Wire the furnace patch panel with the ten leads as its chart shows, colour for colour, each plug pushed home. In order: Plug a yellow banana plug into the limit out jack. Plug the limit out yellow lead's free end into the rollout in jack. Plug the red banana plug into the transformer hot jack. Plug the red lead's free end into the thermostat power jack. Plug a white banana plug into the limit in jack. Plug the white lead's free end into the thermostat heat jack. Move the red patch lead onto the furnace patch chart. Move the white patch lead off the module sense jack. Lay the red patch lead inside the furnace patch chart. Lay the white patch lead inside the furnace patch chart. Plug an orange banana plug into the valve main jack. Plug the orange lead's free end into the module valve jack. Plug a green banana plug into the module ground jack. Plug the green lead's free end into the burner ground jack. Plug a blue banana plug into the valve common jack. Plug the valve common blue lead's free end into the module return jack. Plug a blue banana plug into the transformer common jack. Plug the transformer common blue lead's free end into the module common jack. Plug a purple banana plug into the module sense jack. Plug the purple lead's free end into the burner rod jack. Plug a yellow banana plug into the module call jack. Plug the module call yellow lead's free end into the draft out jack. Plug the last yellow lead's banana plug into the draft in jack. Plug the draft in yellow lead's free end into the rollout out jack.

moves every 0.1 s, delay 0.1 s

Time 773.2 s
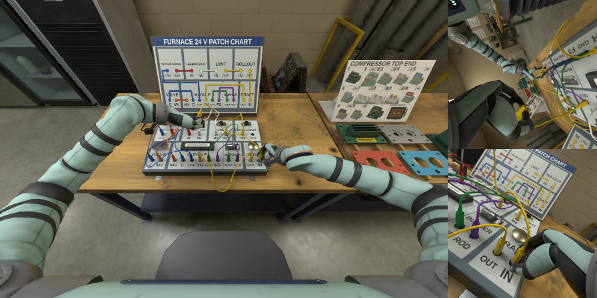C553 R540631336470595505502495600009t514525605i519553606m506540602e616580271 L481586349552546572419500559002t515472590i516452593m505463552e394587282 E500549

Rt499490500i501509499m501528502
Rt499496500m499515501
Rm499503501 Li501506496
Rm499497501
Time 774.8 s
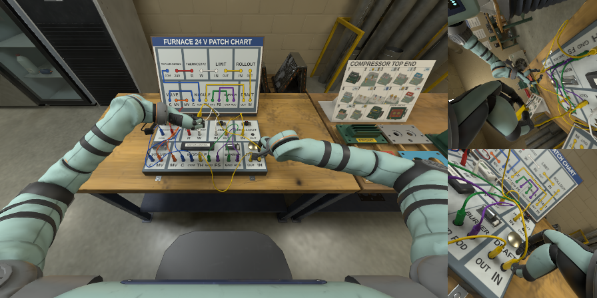C553 R539622336499600500502500600012t513529602i519554604m506554604e609575284 L481586349552546572419500559002t515472590i516452592m505463552e394587282 E500549

hold
Rt500502501i501497501m500496501
Rt500505500m500496500
Rt500506500i500495500m500495500
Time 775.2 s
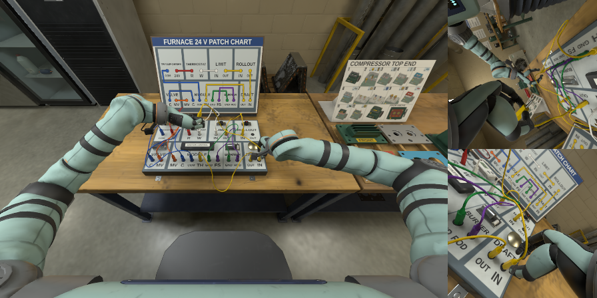C553 R539622336500600500502500600018t513524605i520555606m506555605e608575284 L481586349552546572419500559002t515472590i516452592m505463552e394587282 E500549

Rt500506500i500493500m500494500
hold
Rt500501500i500498500m500499500
Rt500510497i499494498m500495498
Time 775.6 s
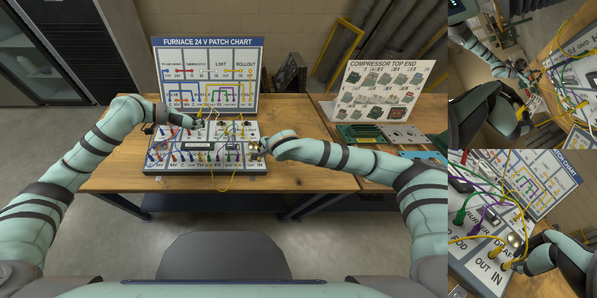C553 R539622336500600500502500600006t513530605i520548606m506549606e608575284 L481586349552546572419500559002t515472590i516452592m505463552e394587282 E500549

Rt499501500i500499500m500498500
R500500499i500499500
R500503499i500501500
R500506499
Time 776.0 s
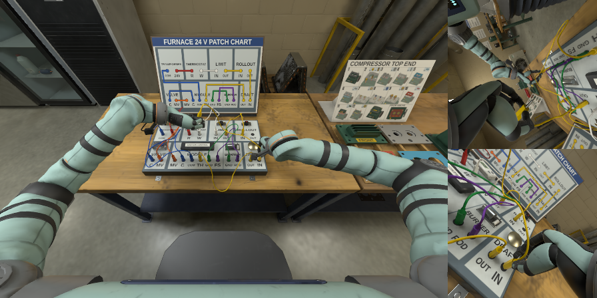C553 R539622337500600500502500600003t512532605i520547606m506547605e608575284 L481586349552546572419500559002t515472590i516452592m505463552e394587282 E500549

R500508498
R500510497
R500512498m500503502
R501509499t500501499m500504503
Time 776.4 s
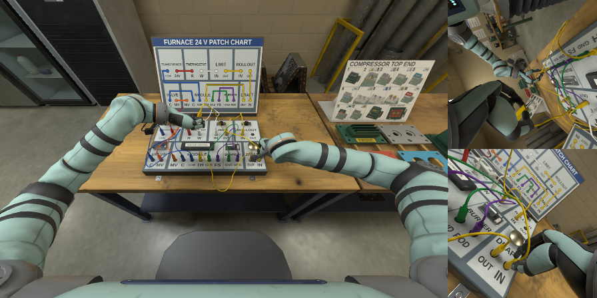C553 R539624337500600501502499600003t512530605i520547605m505544603e608576284 L481586349552546572419500559002t515472590i516452592m505463552e394587283 E500549

R501508498t501502499m500505504
Rt501503499m501506504
Rm501507505
Rt501506499i500498500m500504503
Rt501508498i499497499m500502502
hold
R501506498t501509498i499497499m500501502
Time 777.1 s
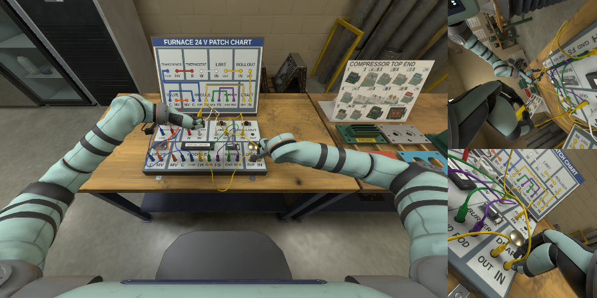C553 R539625337500600501501499600002t512531605i520546605m505544602e608577284 L481586349552546572419500559002t515472590i516452592m505463552e394587283 E500549

R501502498t501508498
R501500498t501504499i500499500m500500501
Rt500499500i500501500m500499499
Rt500498500m500500499
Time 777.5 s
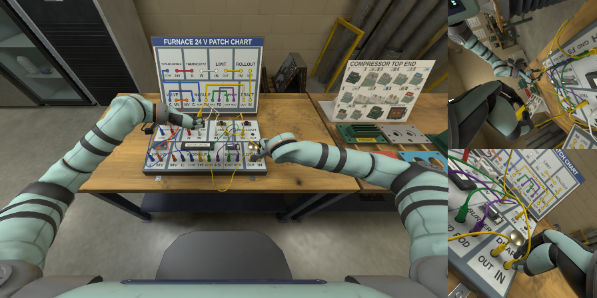C553 R539624336500600500502500600001t512531605i519546605m505545603e608576284 L481586349552546572419500559002t515472590i516452592m505463552e394587282 E500549

Rt500497500i500502500m500502500
Rt500497500i500503500m500503500
R500500499t500496500i500504500m500504500
Rt500491500i500511500m500512502
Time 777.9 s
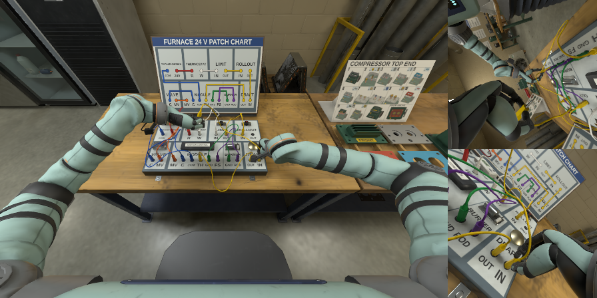C553 R539625336500600500502500600006t512528605i519548605m505546602e608576284 L481586349552546572419500559002t515472590i516452592m505463552e394587282 E500549

Rt500487500i501519500m500521503
Rt501489500i500514500m501522503
Ri500507500m500509501
Rm501500500
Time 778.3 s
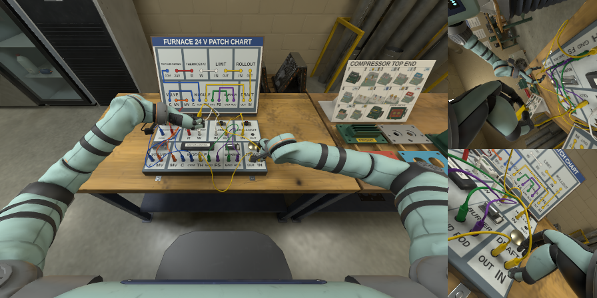C553 R539625336500600500502500600036t512517605i520564605m505566605e608577283 L481586349552546572419500559002t515472590i516452592m505463552e394587282 E500549

Rm500497500
hold
hold
hold
R500495499
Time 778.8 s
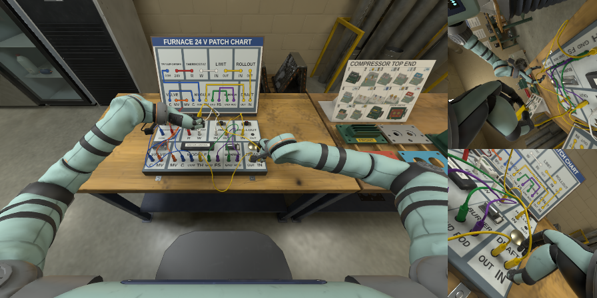C553 R539625336500600500502500600037t513515605i520564605m505564605e608576283 L481586349552546572419500559002t515472590i516452592m505463552e394587282 E500549

R500489499
R499480499 Lt502494497i501507497
R498472499t500497500i500503500m500503500e501483508
R495465501499499501500
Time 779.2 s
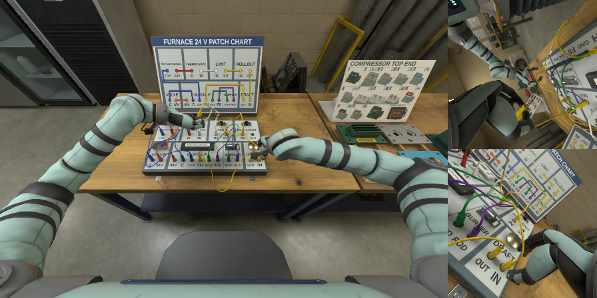C553 R539619336500600500502500600037t513515605i520564605m505564605e608574284 L481586349552546572419500559002t516472590i516452592m505463552e394587282 E500549

R492460503498498502500
R487457504498497503500
R482455505497496505500
R479454505496495505500
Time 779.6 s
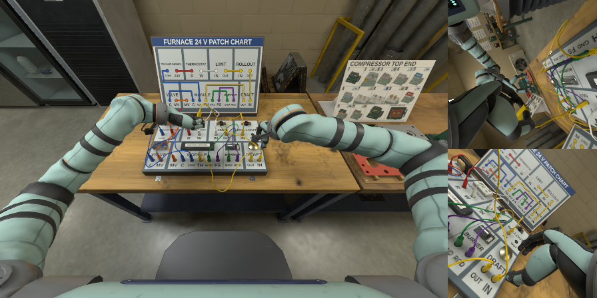C553 R534601338496600498498502600042t513512605i520567605m505567605e607564290 L481586349552546572419500559002t516473590i516453592m505463552e394587282 E500549

R478454506496494505500
R477455507496494506500
R477457507496495507500
R474463508496495506500
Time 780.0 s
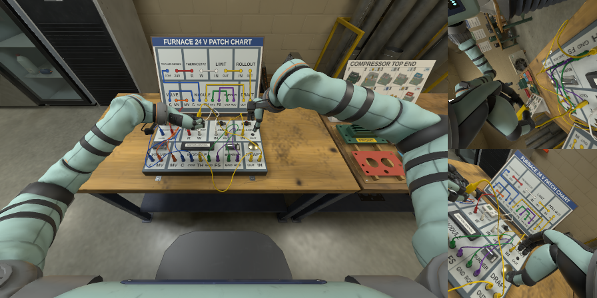C553 R524581341488599491489508599042t513512605i520567605m505567605e602553297 L481586349552546572419500559002t516473590i516453592m505463552e394587282 E500549

R470470509496494506500
R464479511496494507500
R459488513496494507500
R456496514496493508500e460511515
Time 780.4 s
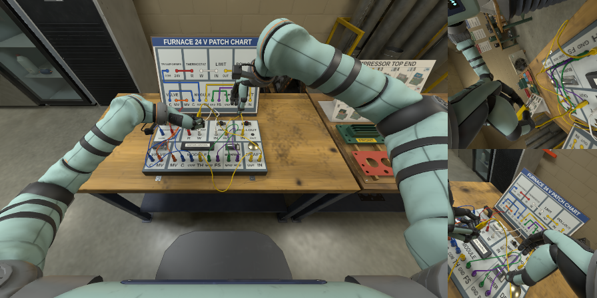C553 R509570346479596482479513597042t513512605i520567605m505567605e591548304 L481586349552546572419500559002t516473590i516453592m505463552e394587282 E500549

R455500514496493508500e459514512
R458501512497495507500
R464502510498496506500 Lt499493497
R475502507499497505500
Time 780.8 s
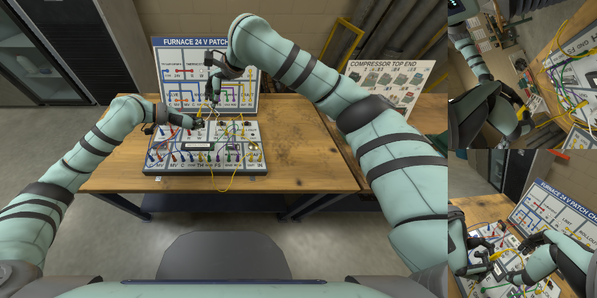C553 R489570352472592473468517593042t513512605i520567605m505567605e574551309 L481586349552546572419500559002t516473590i516453592m505463552e394587282 E500549

R486500504499498503500
R495499501500499502500
hold
hold
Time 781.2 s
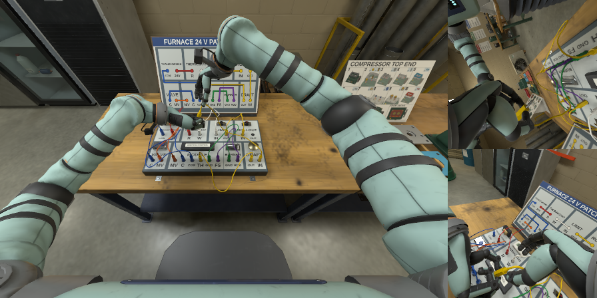C553 R483570354469590471465517592042t513512605i520567605m505567605e566552310 L481586348552546572419500559002t515473590i516452592m505463552e394587282 E500549

hold
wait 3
R502499499
hold
hold
